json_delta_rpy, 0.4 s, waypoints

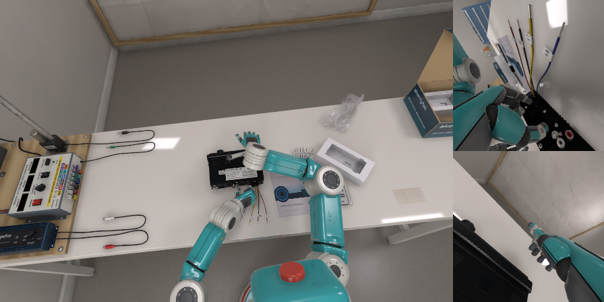R 438 -326 81, 18 -7 -98, 61 -78 17, 0, tips 43 63 53, 15 53 69, 3 55 74, -9 52 69, -21 46 60. L 359 -218 33, 60 -58 -55, 74 67 10, 21, tips 10 -10 82, 10 -52 83, 4 -29 49, -7 -26 44, -14 -26 40. Camera 181 4 808, 36 -33 -87, -77 -64 -7

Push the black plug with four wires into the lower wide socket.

{"right": {"position": {"x": -0.1, "y": -0.1, "z": -0.1}, "thumb": {"thumb_x": -0.7, "thumb_y": -0.3, "thumb_z": 0.0}, "index": {"index_x": 0.0, "index_y": -0.4, "index_z": 0.5}, "middle": {"middle_x": 0.0, "middle_y": 0.1, "middle_z": 0.0}, "ring": {"ring_x": 0.0, "ring_y": 0.1, "ring_z": 0.0}, "little": {"little_x": -0.2, "little_y": -0.3, "little_z": -0.1}}, "left": {"position": {"x": 14.2, "y": 12.4, "z": 3.2}, "rotation": {"roll": 0.1, "pitch": 0.1, "yaw": 1.0}, "thumb": {"thumb_x": 0.1, "thumb_y": 0.0, "thumb_z": 0.0}, "index": {"index_x": 0.1, "index_y": -0.6, "index_z": 0.0}, "middle": {"middle_x": 0.0, "middle_y": 0.0, "middle_z": 0.3}, "ring": {"ring_x": -0.1, "ring_y": 0.0, "ring_z": 0.0}, "little": {"little_x": 0.2, "little_y": 0.5, "little_z": -0.7}}}
